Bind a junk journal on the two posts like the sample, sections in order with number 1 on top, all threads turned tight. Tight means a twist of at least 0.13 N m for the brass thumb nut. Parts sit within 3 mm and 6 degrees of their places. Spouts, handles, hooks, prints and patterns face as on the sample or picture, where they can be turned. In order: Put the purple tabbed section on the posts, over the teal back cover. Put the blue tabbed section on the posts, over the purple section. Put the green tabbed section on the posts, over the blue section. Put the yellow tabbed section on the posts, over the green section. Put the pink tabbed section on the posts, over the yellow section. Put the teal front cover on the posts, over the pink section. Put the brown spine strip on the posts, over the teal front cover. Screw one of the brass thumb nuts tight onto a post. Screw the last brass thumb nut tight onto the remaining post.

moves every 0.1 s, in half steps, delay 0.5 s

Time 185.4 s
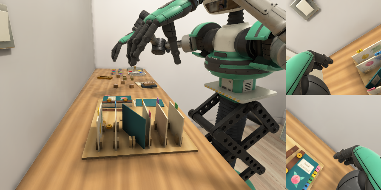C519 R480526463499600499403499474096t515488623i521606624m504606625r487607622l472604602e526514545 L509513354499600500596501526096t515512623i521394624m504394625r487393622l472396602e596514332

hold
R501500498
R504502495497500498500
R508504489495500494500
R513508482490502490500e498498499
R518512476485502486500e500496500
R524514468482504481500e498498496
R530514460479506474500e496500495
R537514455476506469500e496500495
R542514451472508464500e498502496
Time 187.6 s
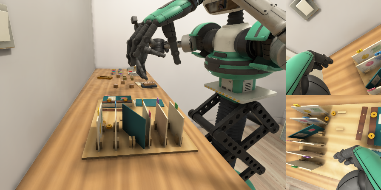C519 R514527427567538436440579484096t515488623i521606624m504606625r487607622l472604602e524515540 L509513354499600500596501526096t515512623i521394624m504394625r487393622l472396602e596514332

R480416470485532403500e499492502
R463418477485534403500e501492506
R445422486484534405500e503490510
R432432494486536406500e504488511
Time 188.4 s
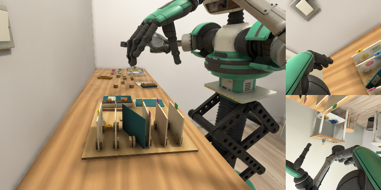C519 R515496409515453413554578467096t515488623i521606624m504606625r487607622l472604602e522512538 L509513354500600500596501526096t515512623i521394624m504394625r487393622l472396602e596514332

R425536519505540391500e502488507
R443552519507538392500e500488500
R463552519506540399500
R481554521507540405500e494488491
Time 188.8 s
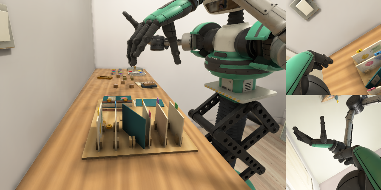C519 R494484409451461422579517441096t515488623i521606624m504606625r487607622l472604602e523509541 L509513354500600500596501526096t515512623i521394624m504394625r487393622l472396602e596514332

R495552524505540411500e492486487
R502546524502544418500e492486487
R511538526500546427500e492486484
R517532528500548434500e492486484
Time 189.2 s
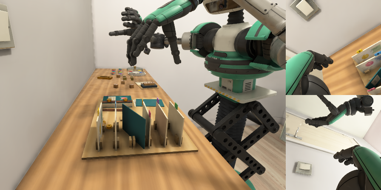C519 R478495413421519442550465421096t515488623i521606624m504606625r487607622l472604602e523506542 L509513354499600500596501526096t515512623i521394624m504394625r487393622l472396602e596513332

R521528531500548440500
R523522533500550444500
R525520534499550452500
R525516534501548458500
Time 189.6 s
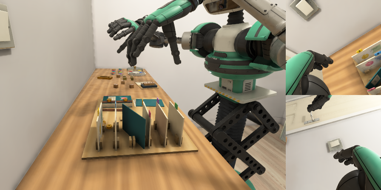C519 R477507418433565463501451413096t515488623i521606624m504606625r487607622l472604602e522504539 L509513354500600500596501526096t515512623i521394624m504394625r487393622l472396602e596514332

R525512534502546464500
R525508534503544470500
R523506533504542475500
R521504531503540480500
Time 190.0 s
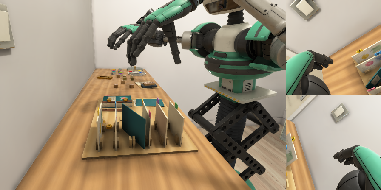C519 R482515426464592484444465425096t515488623i521606624m504606625r487607622l472604602e520502536 L509513354499600500596501526096t515512623i521394624m504394625r487393622l472396602e596514332

R521500529503536482500
R518498526504530488500
R516498522504526491500
R514500518503522492500
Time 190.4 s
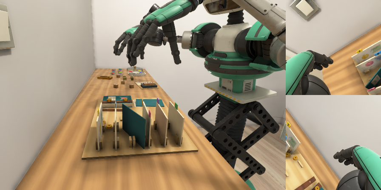C519 R489518434485599493415483449096t515488623i521606624m504606625r487607622l472604602e519500533 L509513354499600500596501526096t515512623i521394624m504394625r487393622l472396602e596514332

R509498514502516494500
R506498512504512495500
R504498508502508497500
hold
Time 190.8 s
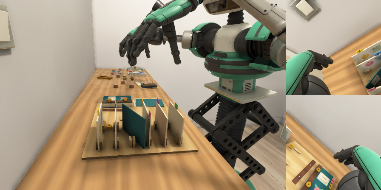C519 R493518440495600497404495473096t515488623i521606624m504606625r487607622l472604602e519498531 L509513354499600500596501526096t515512623i521394624m504394625r487393622l472396602e596514332

hold
hold
R500508500e496518495 L500506500e496510502
R498524499e488558486 L498524499e488536503
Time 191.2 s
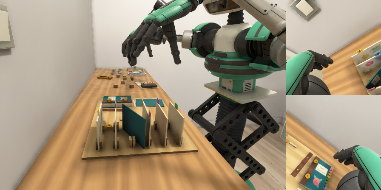C519 R495518443499600500401499484096t515488623i521606624m504606625r487607622l472604602e518497530 L509513354499600500596501526096t515512623i521394624m504394625r487393622l472396602e596514332

R497542498e481594475 L496544499501500498500e480560503
R496554499501500498500e479610471 L496556499e479572501
R497554500e481604473 L497554500e482570501
R502548501e482578484 L501546498e483566499
R504536501e482546494 L504532501e477560500
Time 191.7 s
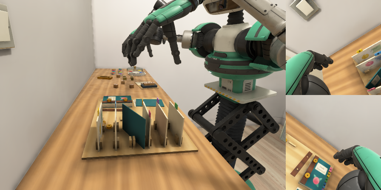C519 R495519444499600500401499485096t515488623i521606624m504606625r487607622l472604602e518498529 L509513354499600500596501526096t515512623i521394624m504394625r487393622l472396602e596514332

R504518501e481524495 L506518502e472552501
R504502501499500502500e490506497 L504500501499500502500e480528503
hold
hold
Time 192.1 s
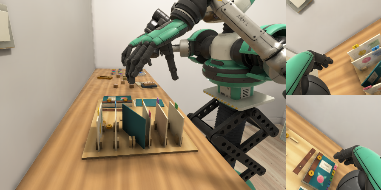C519 R495530443500600500401500485096t515488623i521606624m504606625r487607622l472604602e514520524 L508525354500600500596500526096t515512623i521394624m504394625r487393622l472396602e592529332

hold
hold
R497502500 B500501500
B499507498
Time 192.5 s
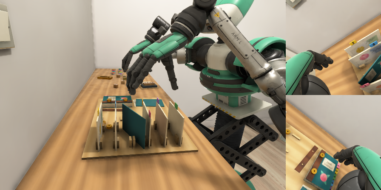C519 R495535443500600500401500485096t515488623i521606624m504606625r487607622l472604602e511527523 L509530354500600500596500526096t515512623i521394624m504394625r487393622l472396602e588540332

L502500501 B496516494
B493526490
B491534487
B490542485
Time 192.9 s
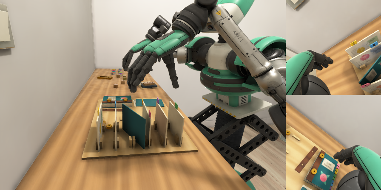C519 R496534443499600499401499485096t515488623i521606624m504606625r487607622l472604602e511527523 L509529354499600500596501526096t515512623i521394624m504394625r487393622l472396602e588539332

B489547483
B489549482
B489550481
B489549481
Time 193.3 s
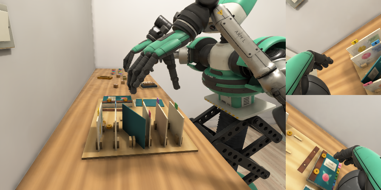C519 R498535441500600499401499487096t515488623i521606624m504606625r487607622l472604602e515527519 L510529351500600499597501525096t515512623i521394624m504394625r487393622l472396602e589539327

B489546483
B490541485
B492535487
B494526490
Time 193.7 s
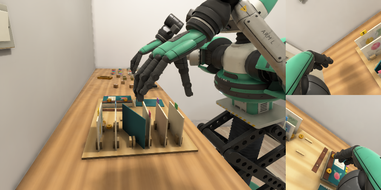C519 R507535428499600499400499492096t515488623i521606624m504606625r487607622l472604602e528527506 L515529338499600500598501520096t515512623i521394624m504394625r487393622l472396602e592539311

B496516494
hold
R500500507500500500500
R499500504
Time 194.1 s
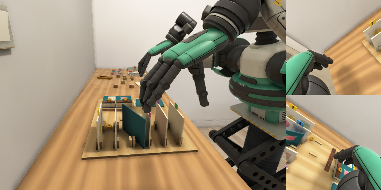C519 R515534415499600499400499497096t515488623i521606624m504606625r487607622l472604602e540527493 L519529324499600500599501515096t515512623i521394624m504394625r487393622l472396602e594539294

hold
hold
hold
hold
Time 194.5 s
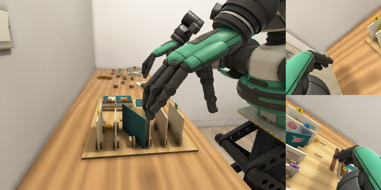C519 R518534410499600500400499499096t515488623i521606624m504606625r487607622l472604602e545527487 L520529319499600500599501513096t515512623i521394624m504394625r487393622l472396602e594539287

hold
hold
Rr500499500
Ri501500500m501500500r500480501l501492504
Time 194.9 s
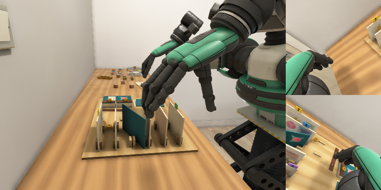C519 R518535411499600500400499499096t515488623i521606624m504606625r487607622l472604602e544526487 L519529320499600500599501513096t515512623i521394624m504394625r487393622l472396602e594539288

Ri502500500m502500500r501448487l503463506
Ri502500500r502438457l507439486
Rr502461448l506449460
Rr502488463l504476457
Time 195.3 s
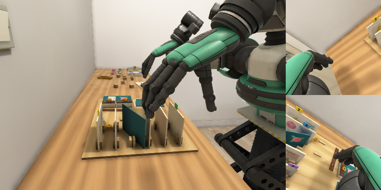C519 R518535410499600500400499499096t515488623i521606624m504606625r487607622l472604602e544526487 L519529320499600500599501513096t515512623i521394624m504394625r487393622l472396602e594539287

Rr501499488l500497473
Rr500500498
R501500498t500502501i500494501m500497500r500500497l500500496 L502500501500502500500
R501502486500498500500t500508501i500489501m500492500e496488495 L511504506500514503500e525496487
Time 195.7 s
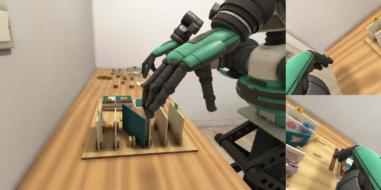C519 R518535410499600500400499499096t515488623i523606624m506606625r489543592l477550598e544526487 L519529320499600500599501513096t515512623i521394624m504394625r487393622l472396602e594539287

R499504472500496500500t500511501i501486500m500488500e494476491 L521510509504526505500e551490476
R501502466500496500500t500513501i501488500m500488500e494470488 L527512511504532505500e555496477
R502502464500496500500t500512500i500488500m500488500e494470488 L529512512504532505500
R499506464500496500500t500512500i500487500m500488500e494472488 L528512513505532506500
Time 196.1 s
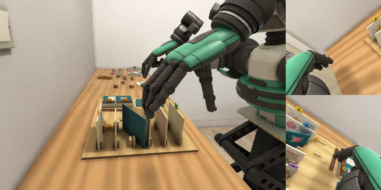C519 R518535410499600500400499499096t515488623i523605624m506606625r490540569l478539561e544526487 L519529320499600500599501513096t515512623i521394624m504394625r487393622l472396602e594539287

R498506466499496502500t500511500i500488500m501488500e497470485 L526512512505532506500
R500506467499494502500t500511500i500488500m501488500e498470486 L524512511504532505500
R501504466500494500500t500510500i500488500m500488500e498468483 L526512509504532505500
R500506467500496500500t500510500i500495500m500488500e498468483 L526514512505532504500
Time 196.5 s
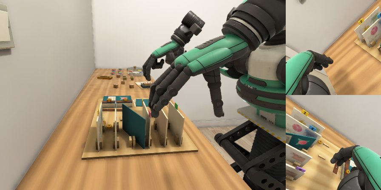C519 R518535404499600500400499496074t515501625i524588625m506592625r490540566l478539560e544522485 L524531322496600502600504493096t515512623i521394624m504394625r487393622l472396602e602538284

R500506467500496500500t500510500i500495500m500493500e498474483 L526512512505532504500
R499506469498496499500t500509500i500497500m500495500e497484478 L524512511504532505500
R500506467498496499500t500504500i500497500m500496500 L524512511504532505500
R500508470499496502500t500503499i500498499m500497499 L526514512504534505500
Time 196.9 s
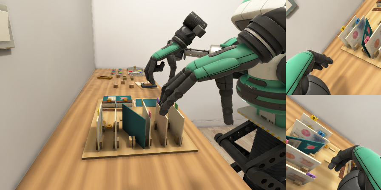C519 R518537397499600500400499492043t515516625i524572625m507577625r490540566l478539560e543516482 L529534325492600506595509469096t515512623i521394624m504394625r487393622l472396602e612540282

R500510470499496502500t501513496i499493498m500493497r500501498l501501498 L526514512504534505500
R499510472500496500500t500504499i500498500m500498499r500501500l500501499 L526512512504532505500
R501512473500496500500t500509498i499496499m500496499r500501498l500501498 L526512512504532505500
R501516478t499494502i500504501m500503502r500500501l500500501 L526512512502532504500
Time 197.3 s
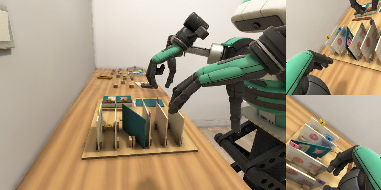C519 R518538390500600500401500489024t515527625i524565625m506567625r490540566l478539560e542510477 L534537328490599510584514448096t515512623i521394624m504394625r487393622l472396602e616546283

R501520486500498500500 L523512513504532505500
R500524490 L523512513505532504500
R499526492 L525512514505532504500
R499528492 L526512512502532504500
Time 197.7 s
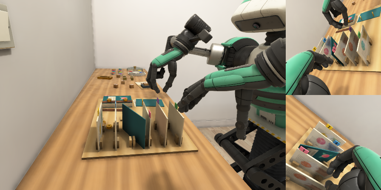C519 R518541383499600500401499486011t516535623i523561625m506561624r490541565l479539559e541511472 L540540331489598515568519429096t515512623i521394624m504394625r487393622l472396602e618553286

R500526493499498502500 L523512510502530504500
R501516496 L512508507502518504500
R501504498500500500500 L505502504502506501500
hold
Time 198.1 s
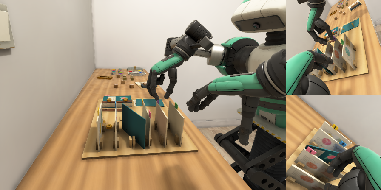C519 R518545380499600500401499485019t515530624i523564625m506564625r490540566l479539560e540513469 L545543334490597521548523415096t515512623i521394624m504394625r487393622l472396602e618558288

hold
R500518500t500503500i500498500m500497500
R500538500t500505500i500496500m500495500e499510504
R501542498t500505500i500496500m500495500
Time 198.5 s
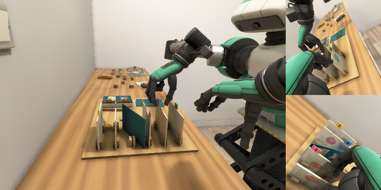C519 R517550379499600500401499484020t515529624i523564625m506564625r490540566l479539560e540515468 L549545335491597524532525409096t515512623i521394624m504394625r487393622l472396602e617561290

R501534498t500505500i500495500m500495500
R501522498t500504500i500495500m500495500
Rt500504500i500495500m500494500
Rt500504500i500495500m500494500
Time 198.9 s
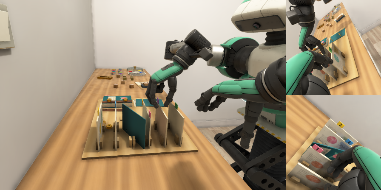C519 R518553378499600500401499485017t515531624i523563625m506562625r490540566l479539560e540516468 L549545336491597524532525409096t515512623i521394624m504394625r487393622l472396602e617561290

Ri500495500m500498500
Rt500502499i500499500m500498499
Rt501509497i499498498m499495497r500500499l500500499
R500496503t502515494i499495497m499492496r500500497l500500497
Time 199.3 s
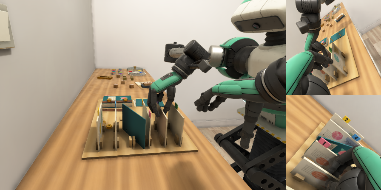C519 R518559378499600500401499485004t515537624i523557625m507556626r490540566l479539560e540519468 L549545336491597524532525409096t515512623i521394624m504394625r487393622l472396602e617561290

R500476503t502518493i498493497m499491495l501500497
R499452502498500499500r500500497
R498434506495506494500t501516494r500500497l501501498
R498428513490512487500l500500498
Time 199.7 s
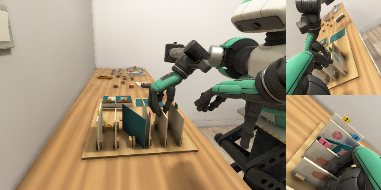C519 R518559378499600500401499485001t515537625i524554626m507553626r490540566l479539560e540519468 L549545336491597524532525409096t515512623i521394624m504394625r487393622l472396602e617561290

R495422519486516482500i499492497r500500497l500500498e505474514
R495422526485520481500l500500498
R495428534483524479500r500500497l500501498
R493444545483524477500
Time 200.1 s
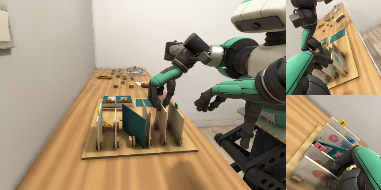C519 R517552379500600499401500485000t515540624i523554625m506553625r490540563l479539557e540517469 L549545336491597524532525409096t515512623i521394624m504394625r487393622l472396602e617561290

R492468560481524475500r499501498l500501498
R491490574480524477500
R491506584481524478500
R492516590483522477500r500501499l500501499e531530584
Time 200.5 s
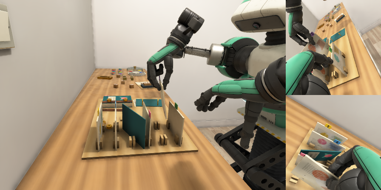C519 R517536383512598487401512498000t515539624i523554625m506553625r491540559l479540554e541512471 L549545336491597524532526409096t515512623i521394624m504394625r487393622l472396602e617561290

R494522591483522477500e539528585
R493522592483524477500
R494524594483524477500r500502499
R493522592483524477500
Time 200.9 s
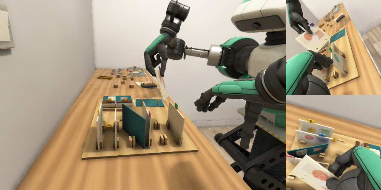C519 R516530394524593472405528511000t515539624i523554625m506553625r490541557l478541552e543514482 L549545336491597524532526409096t515512623i521394624m504394625r487393622l472396602e617561290

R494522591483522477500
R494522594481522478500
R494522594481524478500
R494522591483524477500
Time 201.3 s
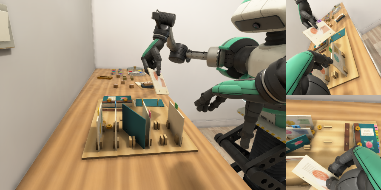C519 R514534415533581452415548523000t515539624i523554625m506553625r490542556l478542551e551521500 L549545336491597524532526409096t515512623i521394624m504394625r487393622l472396602e617561290

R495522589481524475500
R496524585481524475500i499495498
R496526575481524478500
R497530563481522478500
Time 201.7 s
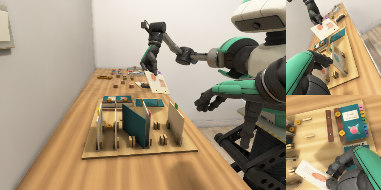C519 R513539435536567435430565529000t515539624i523554625m506553625r490543556l478542551e564526515 L549545336491597524532526409096t515512623i521394624m504394625r487393622l472396602e617561290

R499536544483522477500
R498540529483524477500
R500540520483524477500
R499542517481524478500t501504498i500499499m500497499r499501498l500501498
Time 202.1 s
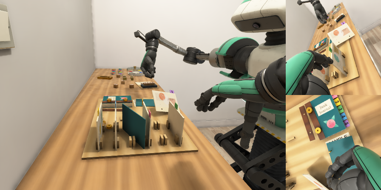C519 R512543451534552422446579530000t515544623i523552624m506550624r490543556l478542551e578526525 L549545336491597524532526409096t515512623i521394624m504394625r487393622l472396602e617561290

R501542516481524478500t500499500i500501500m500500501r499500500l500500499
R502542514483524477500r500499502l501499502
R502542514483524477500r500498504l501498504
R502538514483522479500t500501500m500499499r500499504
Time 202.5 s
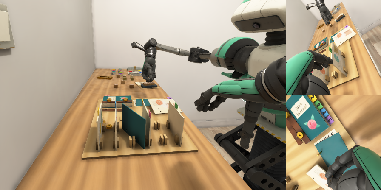C519 R511551462525533409468592524000t515544623i523551624m506550624r490543556l478542551e586525529 L549545336491597524532525409096t515512623i521394624m504394625r487393622l472396602e617561290

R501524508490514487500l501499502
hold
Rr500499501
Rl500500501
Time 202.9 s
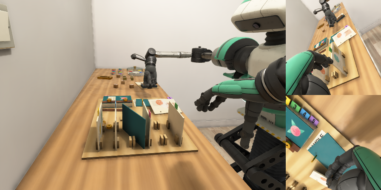C519 R510559465512516402488598515000t515542623i523553624m506551625r490543556l478542551e591525530 L549545336491597524532525409096t515512623i521394624m504394625r487393622l472396602e617561290

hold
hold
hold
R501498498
